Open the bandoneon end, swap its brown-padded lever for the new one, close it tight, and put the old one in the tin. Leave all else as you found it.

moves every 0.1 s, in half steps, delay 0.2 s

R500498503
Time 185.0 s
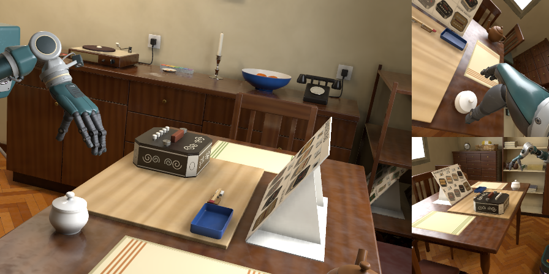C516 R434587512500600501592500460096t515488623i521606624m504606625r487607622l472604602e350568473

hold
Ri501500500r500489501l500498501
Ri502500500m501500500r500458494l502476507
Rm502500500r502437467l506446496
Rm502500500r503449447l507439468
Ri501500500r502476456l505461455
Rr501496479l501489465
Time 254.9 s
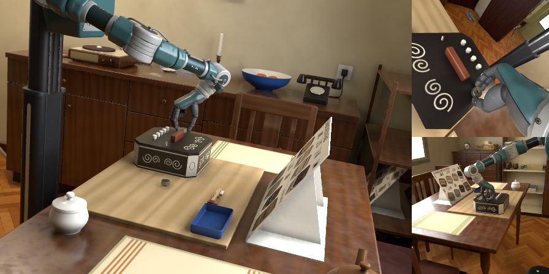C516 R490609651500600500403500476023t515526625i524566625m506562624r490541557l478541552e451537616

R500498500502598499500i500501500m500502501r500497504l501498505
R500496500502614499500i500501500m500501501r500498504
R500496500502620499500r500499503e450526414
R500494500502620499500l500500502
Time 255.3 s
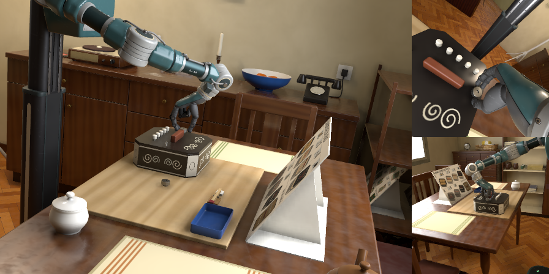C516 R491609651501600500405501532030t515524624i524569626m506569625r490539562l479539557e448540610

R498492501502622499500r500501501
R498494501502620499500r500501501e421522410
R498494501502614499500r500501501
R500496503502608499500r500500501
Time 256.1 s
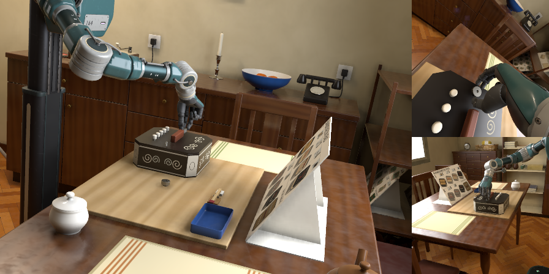C516 R491607650500600499542501591030t515524625i524569626m506569626r490540565l479539559e422548577

R498502501499598498500
R500504503499606498500
R500504503500616497500t500503500i500497500m500497500
R500504503499620496500t500506500i500494500m500494500
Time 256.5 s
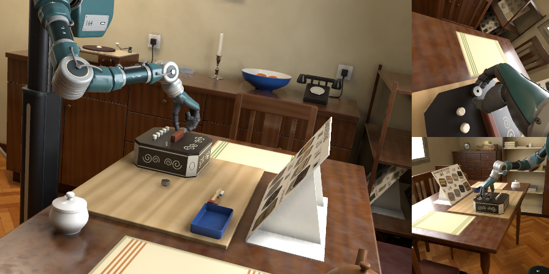C516 R491608650499600500592501540030t515524625i524569626m506569626r490540566l479539559e409564582

R498502501497620497500
R497500503497606500500t500505500i500494500m500494500e521538605
R497500503497586500500t501500500i500499500m500494500
R498500501497552500500t501503499i500497499m500498499
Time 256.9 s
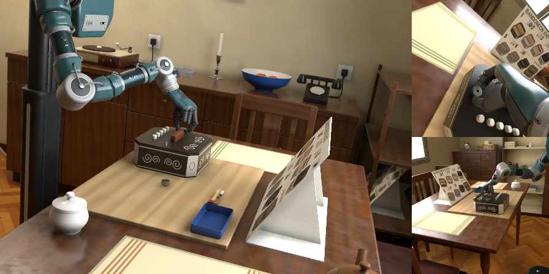C516 R491609650500600501590500457021t514528625i524565626m506564626r490540566l479539559e407578602

R497500503497520500500t502511497i499494498m500497498r500501499l500500498
Rt502518494i499492497m500495496r500500497
Rt502514496i499494498m500496498l501500497
R500498503i499493498m499496498r500500497
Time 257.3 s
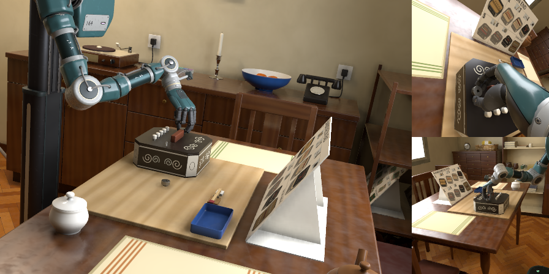C516 R490609650500600500572500431018t515529624i524563625m506561625r490540565l479539559e410581614

Rr500500497l501501497
R501498502
R503496503i498492498r500500497l500500498
Rt502514496m500496499r499500497l500500498
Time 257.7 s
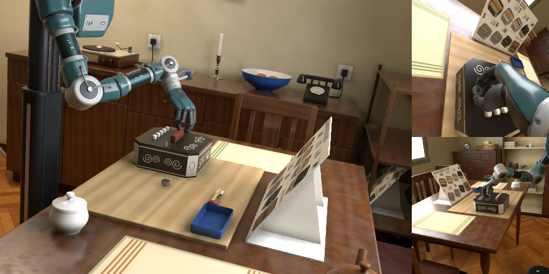C516 R490609650500600500572500431017t514530624i524563625m506561624r491540561l479540555e410581614

Rt503516495i498491497m500495498l500500498
Rt503518495i499490497m500494498r500501498l500501498
Rt503519494
R503496503500486500500l500501499
R503496503500456500500i498490497r499501499l500501499
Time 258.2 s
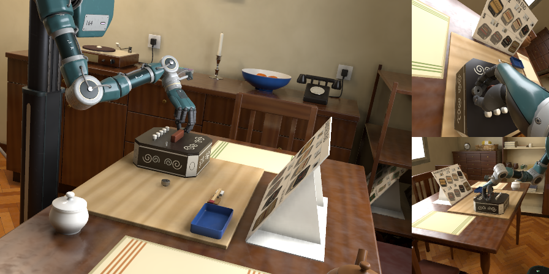C516 R491609650500600500572500431016t514530624i524563625m506560625r490540558l479540553e410581614

R503498503500424500500e484478419
R504498505500398500500
R504498505500382500500t504519494r500502499
R502498506503378500500
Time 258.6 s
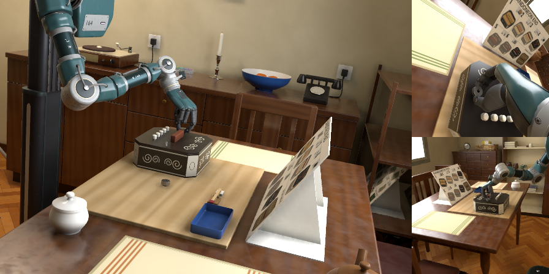C516 R491609650500600499589500455016t513530624i524562625m506560625r490541557l478541551e408579605

R502496506503382500500e515424409
R501496507503392500500
R500498506503400500500
R500496506503406500500
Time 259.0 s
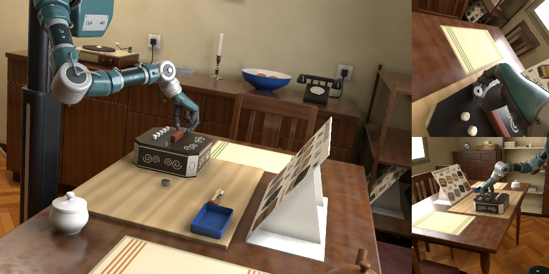C516 R491609650500600499592501539016t514530624i524562625m506560625r490543556l478542551e408567585

R500498506501408502500
R498498507501404502500
R497498505501398502500
R497498505500392500500
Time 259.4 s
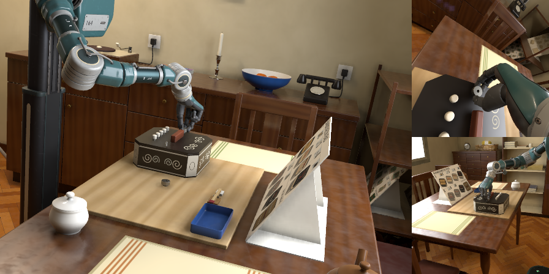C516 R492609650500600499544501590016t514530624i524562625m506559625r490543556l478541551e418555579

R497498505500384500500
R497498505498380501500
R495498504498380501500
R495498504498380501500
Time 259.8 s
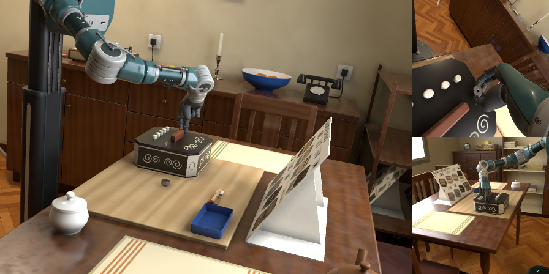C516 R491609651501600500467501594016t515530624i524562625m506559625r490543556l478541551e432550590

R495498504497378503500e565452592
R496496501496382501500t501514496i499493498m500497499
R497496500497398500500t500504499i500498500m500499500e535464557
R497496500498420501500t500499500i500500499m500501500
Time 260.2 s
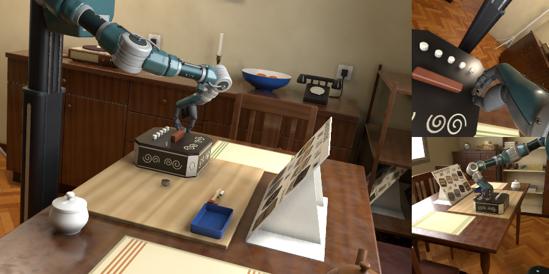C516 R491609651501600501406500534016t515530624i524563626m506559624r490543556l478541551e447542608

R497498500497454500500t499498500i500501500m500501500
R497498500497484500500t499498500i500501500m500502500
R499498498t499498500i500502500m500503500
R500500500500508500500t500495500i499504500m500507500r500499502l500499501
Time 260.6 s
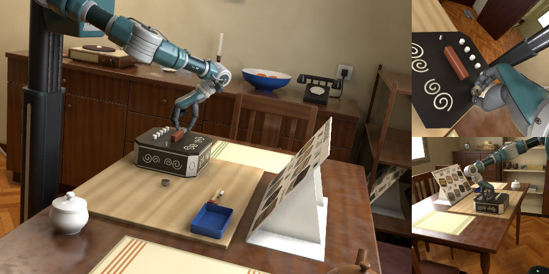C516 R491609651500600501403501477019t516528624i524565626m506560625r490543556l478541551e451537616

R498500501500536500500t500496500m500507500r500498504l500499503
R498500501499568498500t500498500r500499503
R499498498499596498500r500499506l501499506
R500496500502612499500e468522431
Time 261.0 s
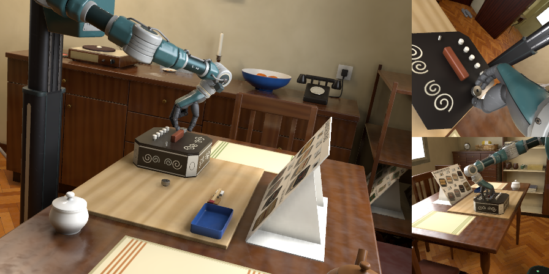C516 R491609651500600500401500486028t515524624i523569626m506567625r490542558l478541552e451538616

R500494500502618499500r500500504
R498494501502620499500r500500502l500500502
R498494501502622499500r500500502e427526404
R498494501502620499500m501501500
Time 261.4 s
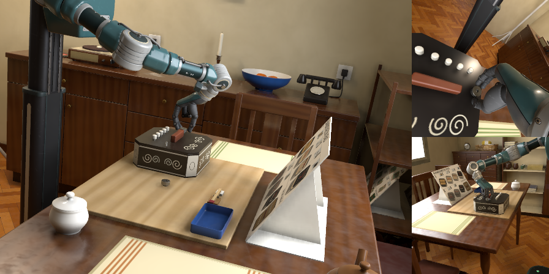C516 R491608651500600499420501560030t515524624i523569626m506569625r490541564l479540558e444543602

R500494500502614499500
R498496501500608497500r500499501
R500498503502602496500
R497500505502596496500e435544479
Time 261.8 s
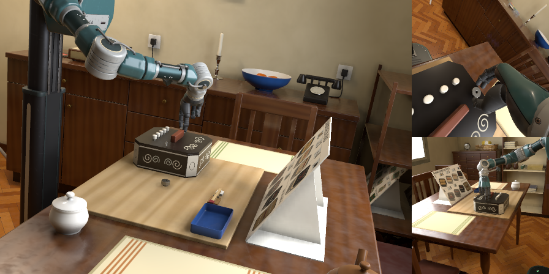C516 R491607650499600499495501600030t515524624i523569626m506569625r490541565l478540559e428548583

R497502505502596499500e427584512
R498502501500598497500e435588531
R498502501497600497500
R500504503497608497500
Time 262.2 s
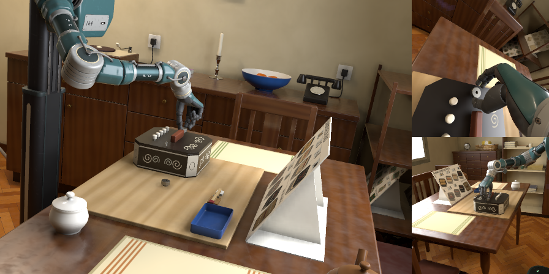C516 R491607650499600500563501577030t515524624i523569626m507570625r490540566l478540559e414557579

R500506503499616498500t500503500i501496499m500498500
R500504503499620498500t500505500i501493499m500495500
R500502503497620497500t500505500
R498502504496606498500t501500500i500495500m500495500
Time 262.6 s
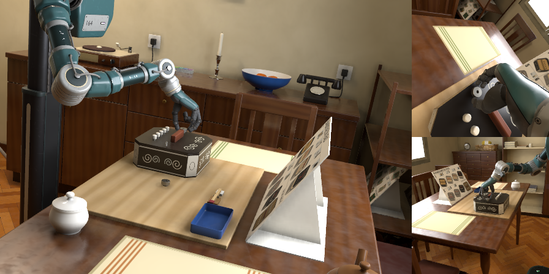C516 R491608650499600501600501509029t515525624i523569626m507569625r490540566l478540559e406573591

R498500504496586498500t501500500i500496500m500495500e522520588
R497500503497552500500i499501500m500495500
R496500501497520500500m500495500
R497498503t500506499i499497499m499499499
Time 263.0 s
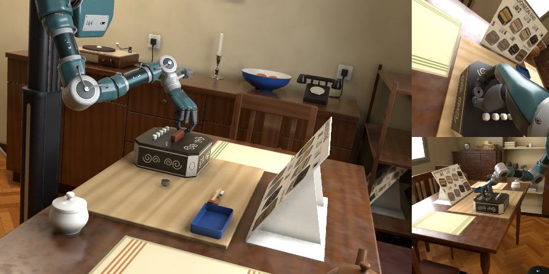C516 R491609650500600501578500437021t515526625i524562625m507563625r490540566l478540559e409581613

R498498504498496501500t501513497i499493499m499496498r500501498l501500498
R500498503498470501500r500500497
R500498503500438500500t501512496i499493498m500495497r500500497l501500497
R501498502500410500500t501513497i499493498m500495498r500500497e480474405
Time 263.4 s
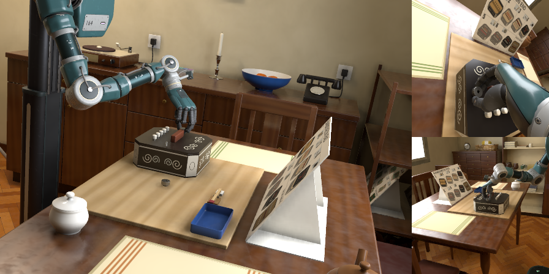C516 R491609650500600500572500431019t515528624i523562625m506562625r490540566l479540559e410582615

R501500504500390500500t501514496i499492497m500494497r500500497l500500498
R501498504500380500500t501516495i499491497r500500497l500500498
R501498504501380502500t502519494i499491497m500493497r500500497l500500498
R501498504501390502500r500500497l500501498
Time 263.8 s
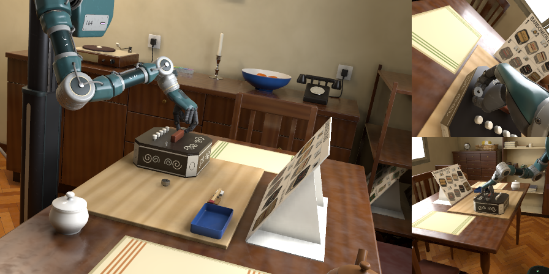C516 R491609650500600499599500485018t515528624i523561625m506560625r490540562l479540556e406577598

R500498503503398500500l500501498
R500498503503402500500r500501498l500501498
R501498504501404502500
R500498506501404502500e560454507
